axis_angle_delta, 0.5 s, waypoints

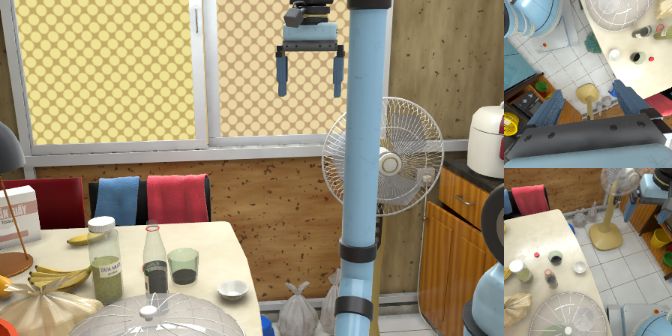R 424 361 476, 0 0 -100, 0 100 0, 94. Camera -522 213 593, 93 26 -27, 27 -96 -2

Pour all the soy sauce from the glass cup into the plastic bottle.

position: 1.2 0.9 -0.8; rotation: 0.31 0.78 -0.55 3.3
